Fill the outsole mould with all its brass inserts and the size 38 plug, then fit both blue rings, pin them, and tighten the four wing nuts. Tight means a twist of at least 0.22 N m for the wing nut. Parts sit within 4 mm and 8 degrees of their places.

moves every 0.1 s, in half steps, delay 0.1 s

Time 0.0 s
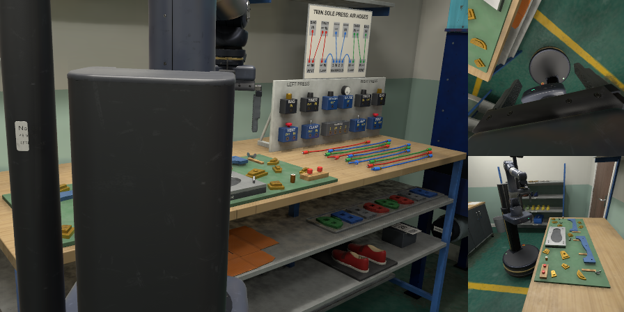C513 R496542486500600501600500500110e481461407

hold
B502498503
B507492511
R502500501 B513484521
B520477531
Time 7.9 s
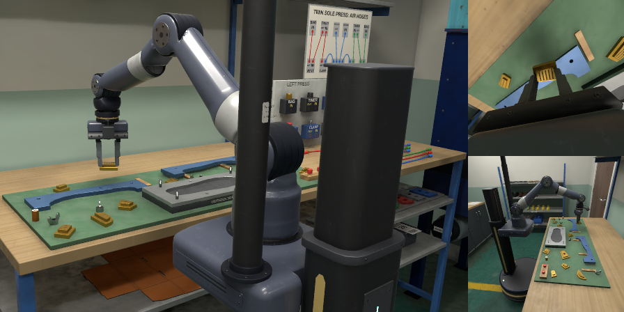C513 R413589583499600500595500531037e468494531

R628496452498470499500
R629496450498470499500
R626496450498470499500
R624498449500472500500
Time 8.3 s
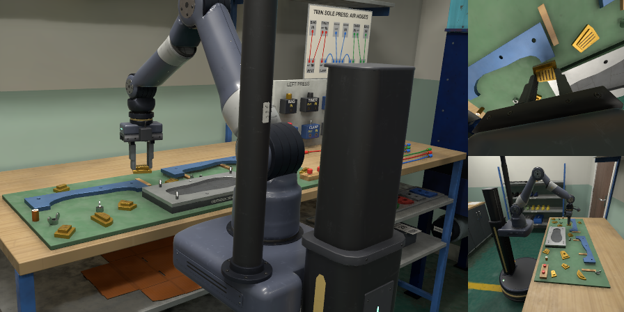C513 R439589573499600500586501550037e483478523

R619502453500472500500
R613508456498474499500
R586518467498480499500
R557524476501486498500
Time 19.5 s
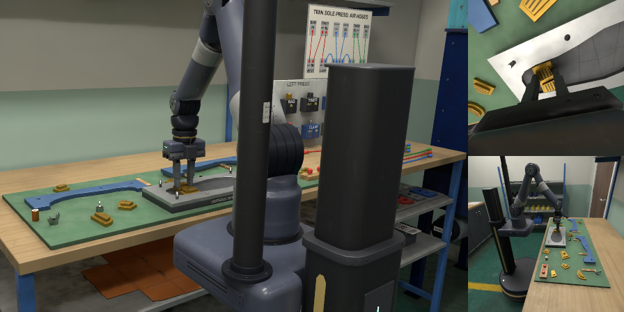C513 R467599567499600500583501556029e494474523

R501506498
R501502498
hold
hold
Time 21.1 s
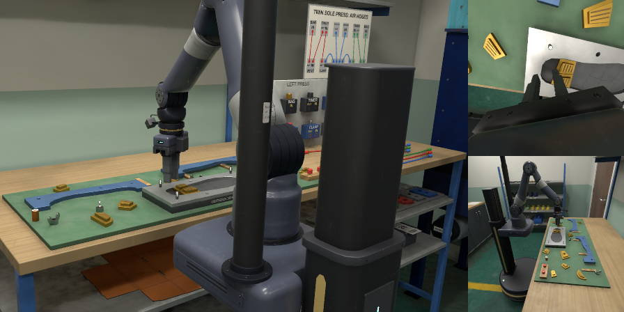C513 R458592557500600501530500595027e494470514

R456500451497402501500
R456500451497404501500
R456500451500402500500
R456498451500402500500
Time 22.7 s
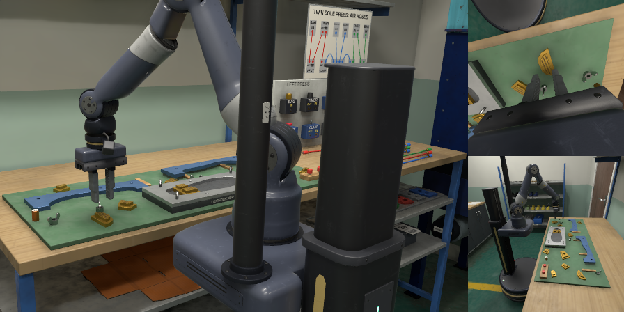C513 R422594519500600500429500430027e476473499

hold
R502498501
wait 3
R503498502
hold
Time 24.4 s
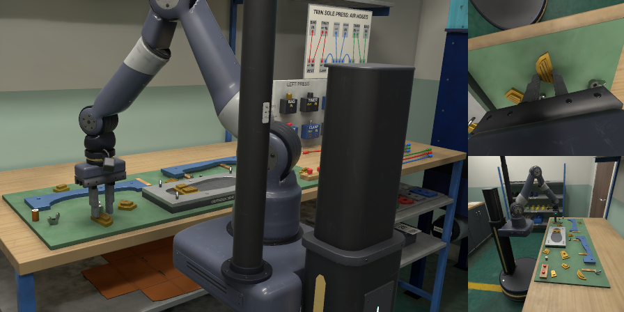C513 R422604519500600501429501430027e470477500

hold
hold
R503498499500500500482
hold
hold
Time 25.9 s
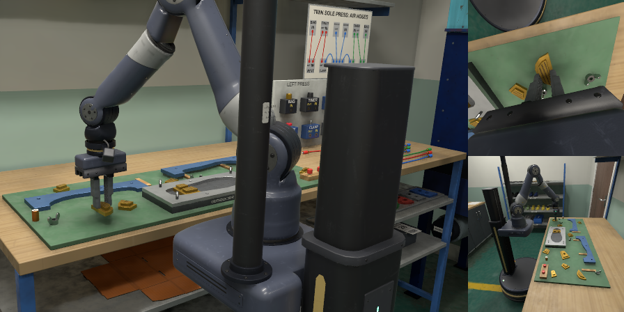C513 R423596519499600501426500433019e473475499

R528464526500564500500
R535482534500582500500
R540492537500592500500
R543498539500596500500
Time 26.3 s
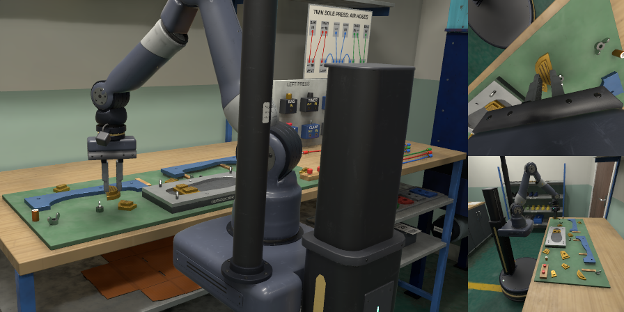C513 R429589525500600501403500478019e481470499

R542498538500596500500
R542498538500596500500
R542498538500594500500
R542498538500596500500
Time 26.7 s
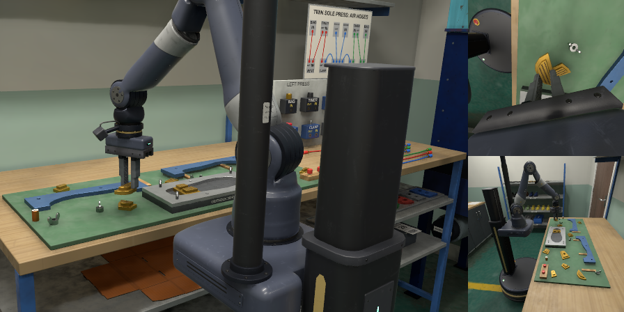C513 R436589532499600500408499539019e486469502

R540498537500594500500
R540498537501594498500
R542498538501596498500
R542498538500594500500
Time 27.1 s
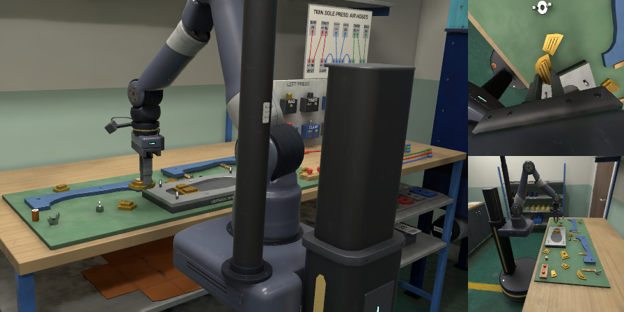C513 R446589542500600500465500593019e490469506

R542498538500596500500
R540498537500594500500
R540498537500594500500
R538504536500590500500
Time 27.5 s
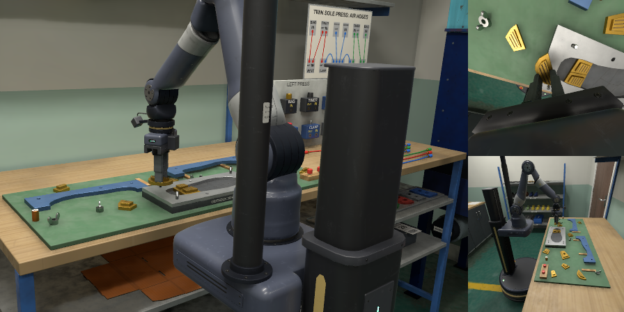C513 R455589550500600500535500594019e493468509

R537510535501584498500
R528518526501564498500
R519526515502544501500
R510524507502522501500
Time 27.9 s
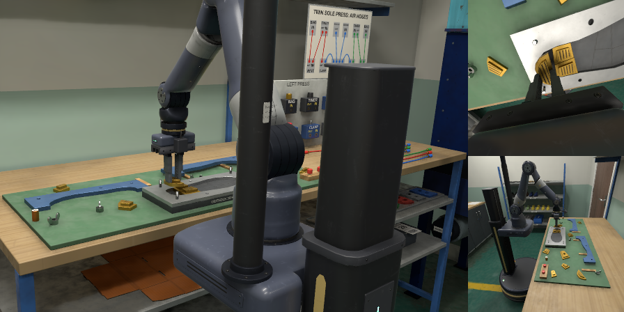C513 R461593557500600500579500562019e495470513

R506518502
R503508499500500500500
hold
hold
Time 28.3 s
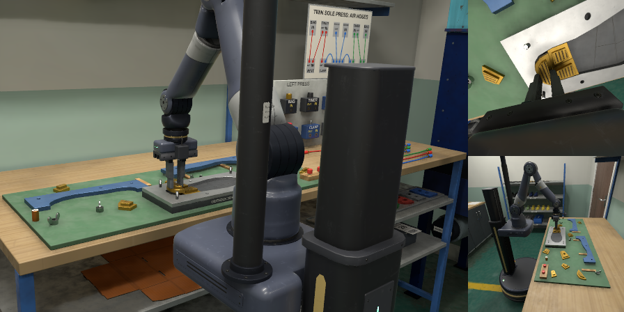C513 R462596558500600500583500556019e493471516

hold
R500498500
R498498499
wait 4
R503502499
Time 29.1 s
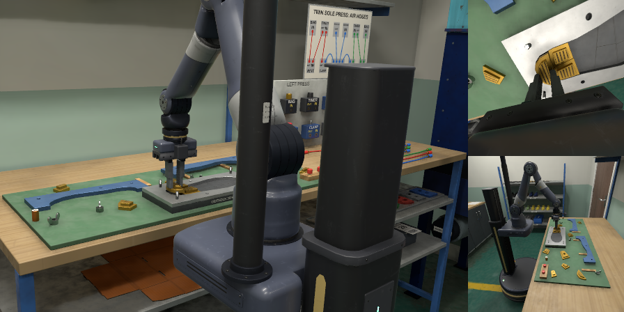C513 R462596557500600500582500557019e493471516

R503506499
R502508501
R500508500
R501508498
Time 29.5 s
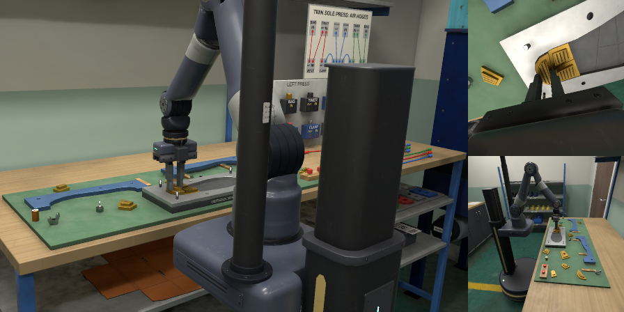C513 R462598558500600500582500557019e493472517

R501508498
R503508499
R501506498
hold
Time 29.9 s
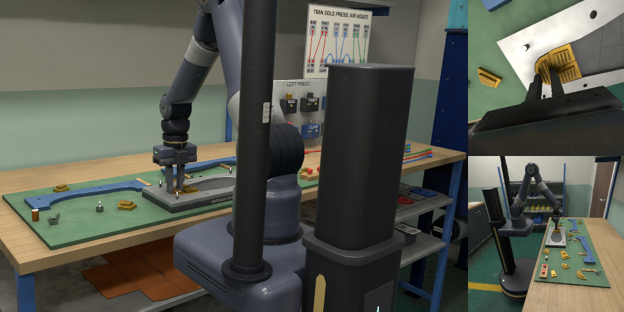C513 R462600558500600501582500557019e492473518

hold
R501498498
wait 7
R501498498500500500510
R501498498500500500504
hold
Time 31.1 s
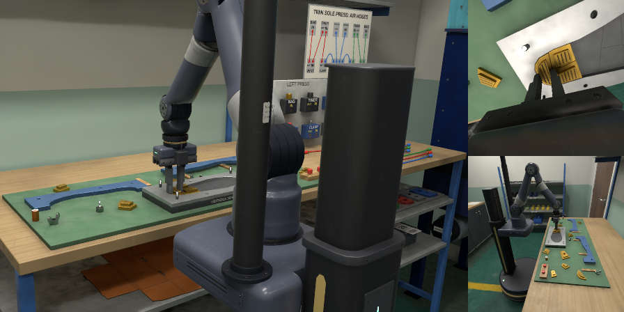C513 R462600557500600501582500557025e491473519

R502500501
R502496501
R500484500
R497470501
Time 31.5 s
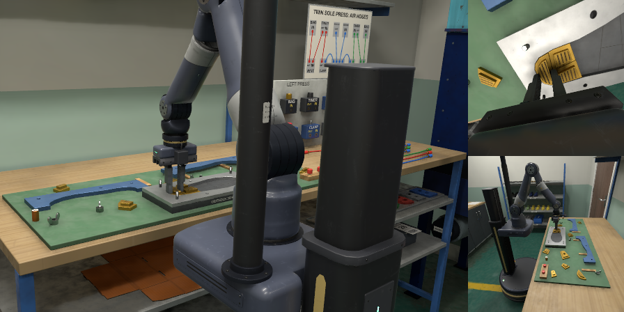C513 R462599557500600500582500557023e492473518

R489462502
R475464505500498500512
R443478509500496500500
R412494515500494500500
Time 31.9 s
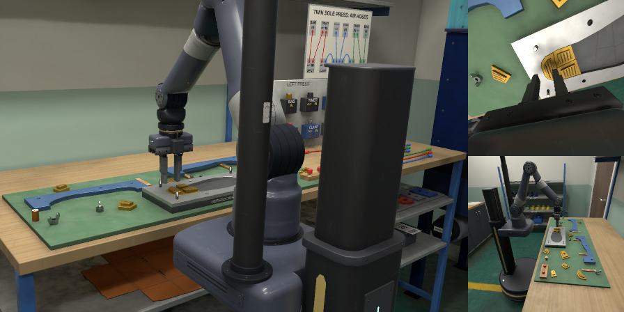C513 R457592558500600501582500557032e493470515

R390500519500492500500
R379500521500490500500
R374500521499490502500
R376500522499492502500
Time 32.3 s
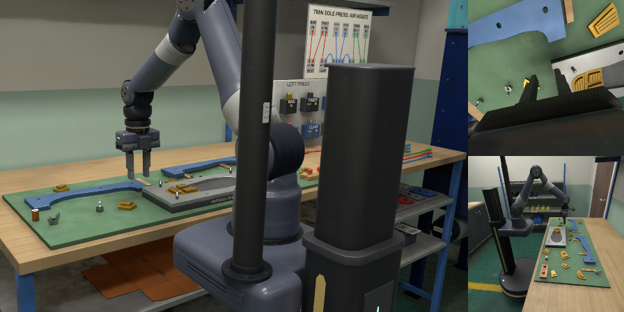C513 R433592562500600501578499563035e481477518

R378498523500492500500
R376498522502490501500
R374498521501490503500
R379500521501492503500
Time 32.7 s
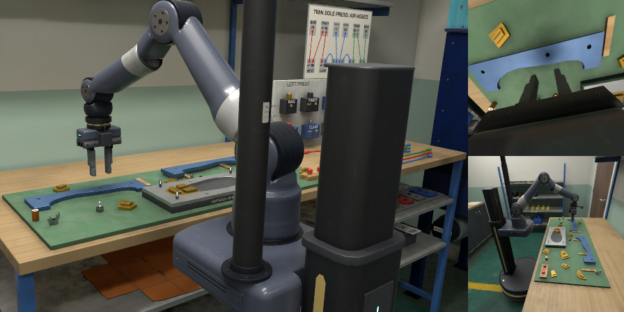C513 R406591567500600500574499568035e466489523

R387504520499492502500
R404506517500494500500
R433510513502496501500
R464510507
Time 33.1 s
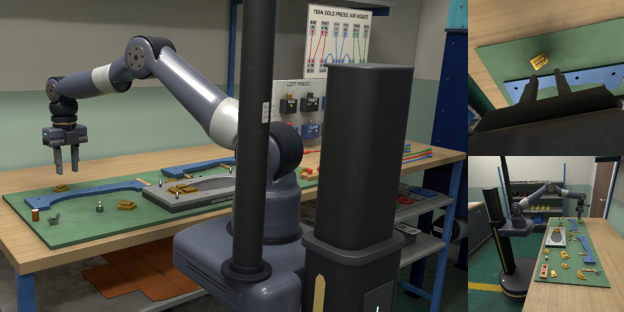C513 R382593571501600500570499571035e451509526

R487504505501498503500
hold
hold
hold
hold
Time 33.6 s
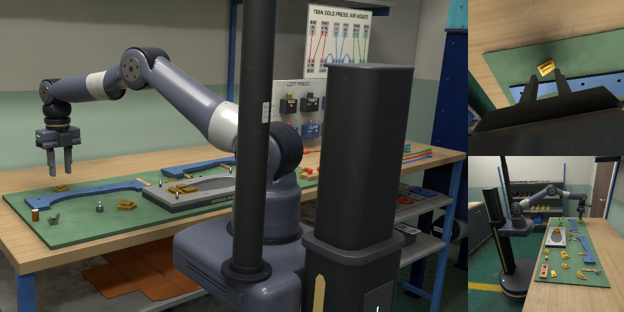C513 R379594571500600500569500572035e448516527

hold
R504496501
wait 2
R503502499
R503518499
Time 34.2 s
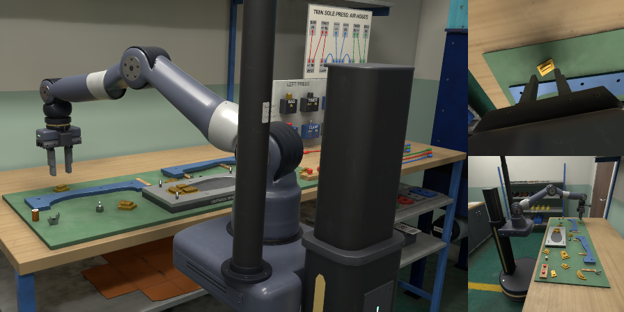C513 R379594572500600500569500572035e449515527

R503536499
R503542499
R503536499
R503524499
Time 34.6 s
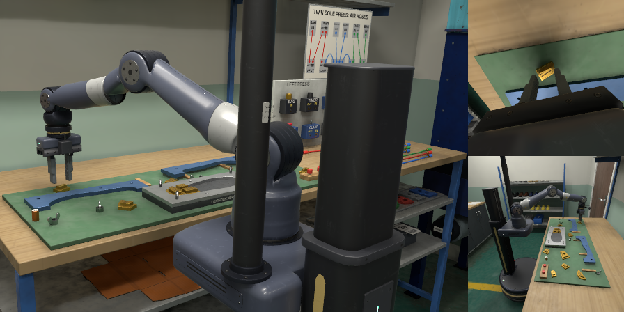C513 R379600572500600500569500572035e448518528

R503510499
R503500499
hold
hold
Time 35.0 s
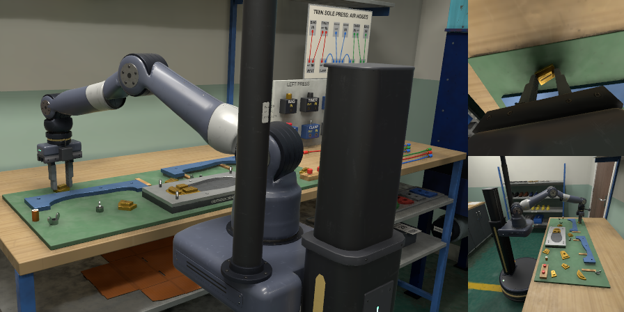C513 R379604572500600500569500572035e447519528

R502498501500500500481
hold
R503498499
hold
hold
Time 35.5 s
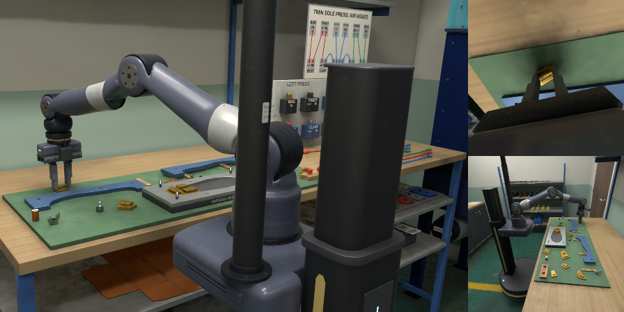C513 R379604572500600500569500572027e447520528

hold
R503480499
R504460501
R513440502501496503500
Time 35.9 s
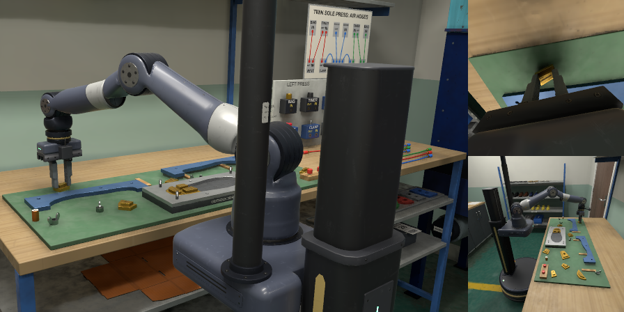C513 R379603572500600500569500572027e447519528

R528434505499492502500
R561442510500484500500
R592466517500476500500
R613482522500470500500
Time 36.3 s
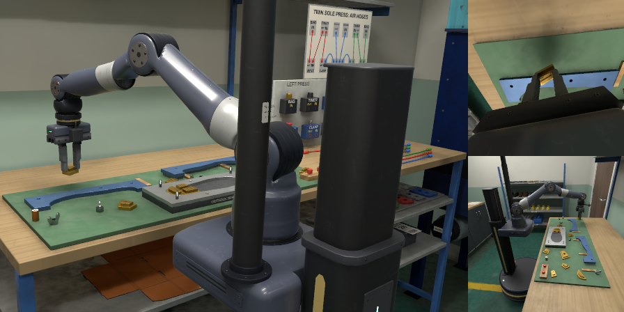C513 R389590573499600500562500578027e453507527

R625492523498466499500
R631498524501462498500
R631498524501464498500
R630496523498464499500
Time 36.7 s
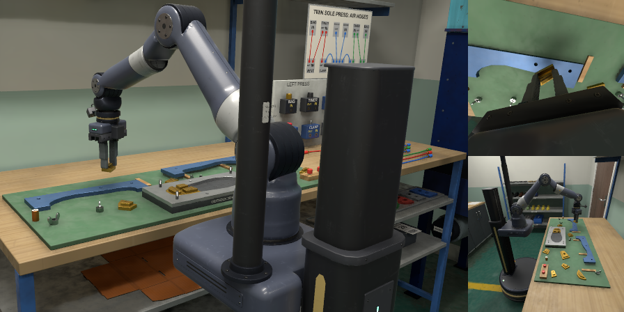C513 R412589578499600500543500590027e468492528

R630496523498464499500
R630498523500464500500
R630498523501464498500
R631498524501462498500
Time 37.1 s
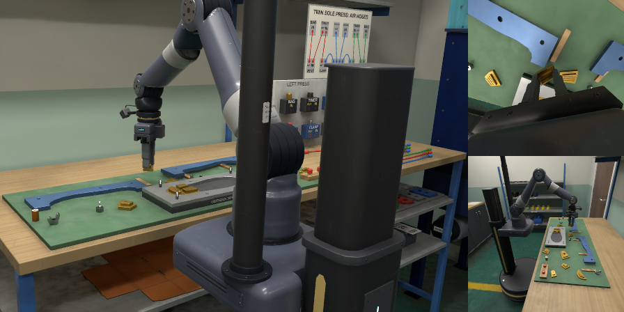C513 R440589583499600500517500598027e483482529

R628498525500464500500
R631498524500464500500
R627498524501464498500
R623504521501464498500
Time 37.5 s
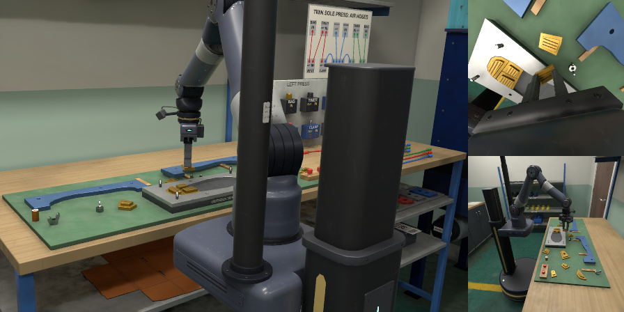C513 R471589590499600500487500599027e496477530

R615510520500466500500
R586518515498476499500
R558526511499484497500
R527524506501492498500
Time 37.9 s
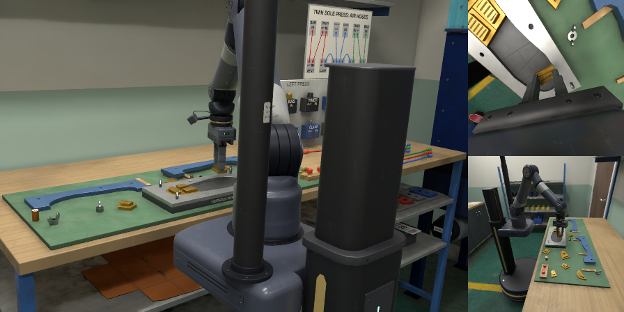C513 R493592594500600500466500594027e507477533

R507518500
R501510498
hold
hold
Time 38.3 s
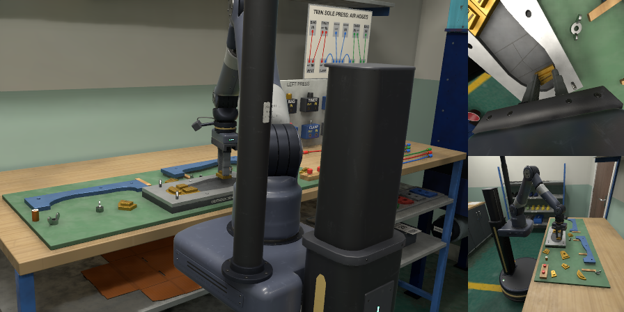C513 R495596594500600500464500593027e508479535

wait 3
R499498497
hold
R498498499
hold
hold
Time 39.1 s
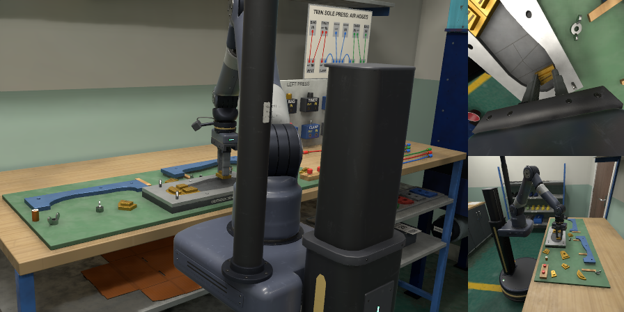C513 R495596594500600500464500593027e507479535

R501500498
R501502498
R504504498500498500500
R503506499
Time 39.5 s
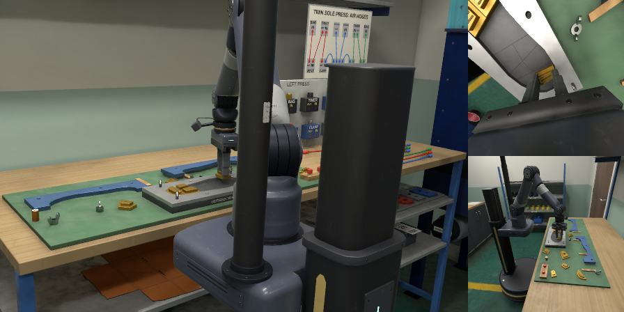C513 R495597594500600500464500593027e507479536

R501508498
R500508500
R500508500
R500508500
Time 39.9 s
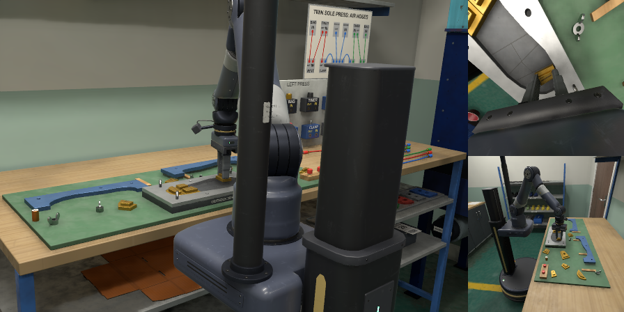C513 R495599594500600500463500593027e507480537

R500508500
R501504498
R501500498
hold
hold
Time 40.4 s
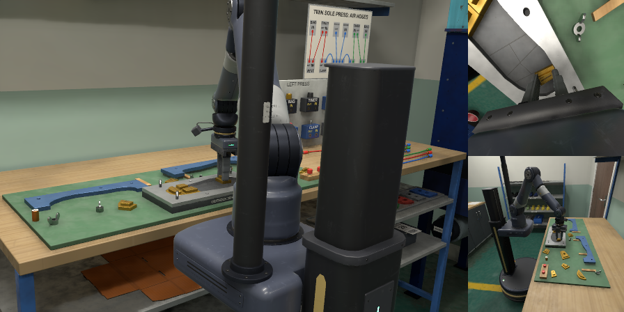C513 R495600594500600500463500593027e507480538

R501500498500500500510
R501500498500500500506
hold
hold
R500492500
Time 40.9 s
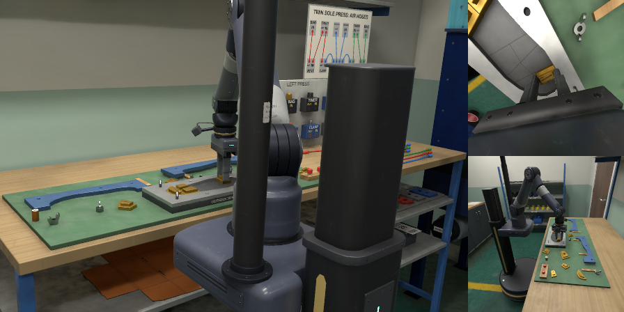C513 R495600594500600500463500593033e507480538

R500474500
R502462504500506500500
R505460511500516500500
R511470527500536500490
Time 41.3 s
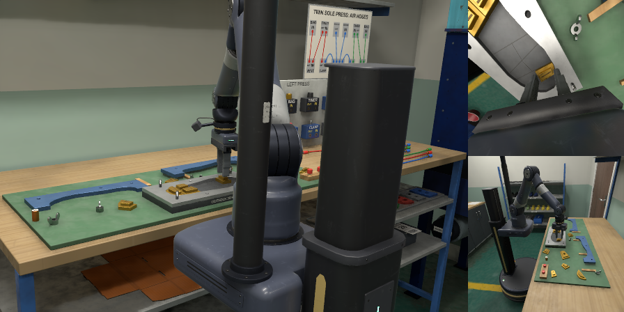C513 R495596595500600500465500594033e508478535

R518486548500560500500
R524498565500582500500
R527500577500596500500
R530500581500602500500
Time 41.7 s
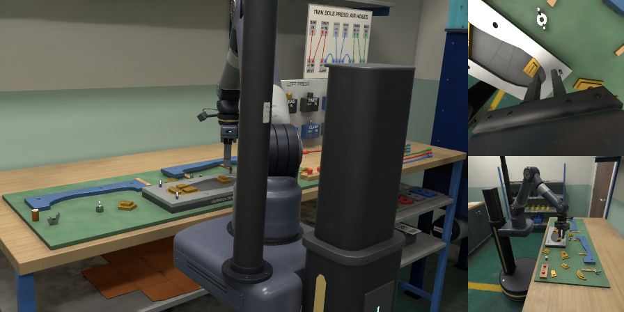C513 R498592604500600500506500600023e509481539

R528500580500604500500
R528498580503604499500
R530498581503604499500
R528500580500602500500
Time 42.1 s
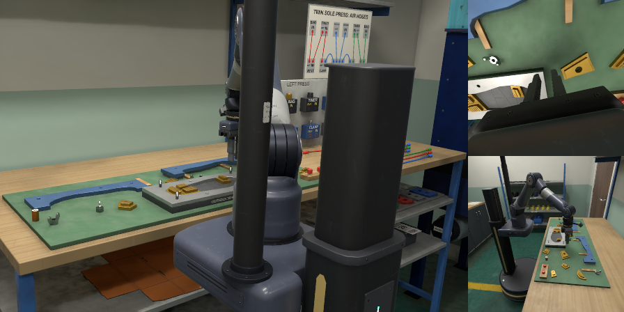C513 R504591622500600500574500567023e512491550

R528500580500602500500
R527500577501598498500
R525498570503592499500
R520498555503572499500
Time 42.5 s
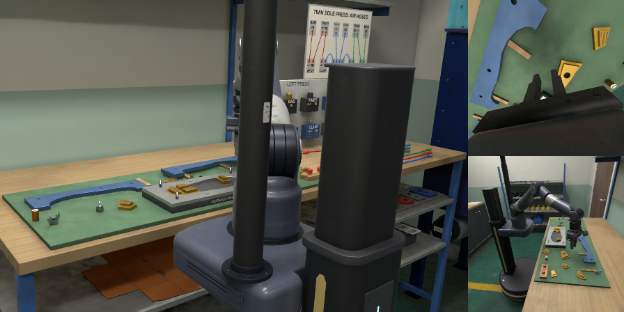C513 R510591640500600500600500497023e515505560

R512498535502546501500
R505498518500524500500
R502498504
R501498498501502498500
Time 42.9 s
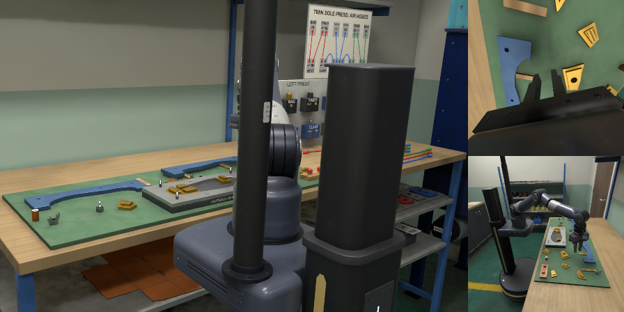C513 R513591648500600500591500459023e516515566

hold
R499498497502500501500
hold
hold
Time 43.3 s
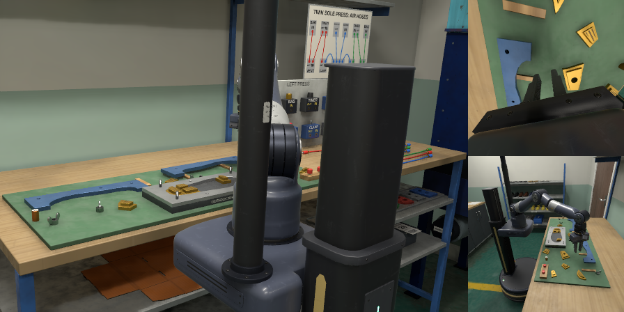C513 R513591648500600501591500459023e516515566

B500496500
B500485500
B500469500
B500456500
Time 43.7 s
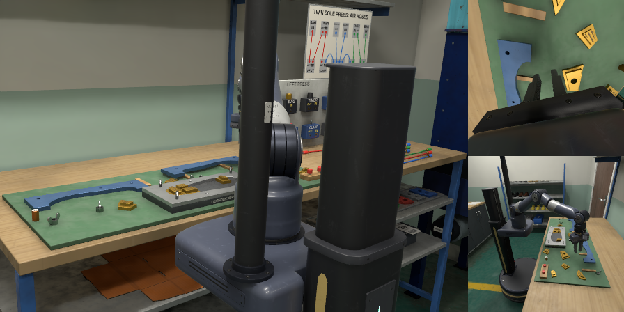C513 R515591650500600501591500459023e518515567

B500448500
B500446500
B500449500
B499459500
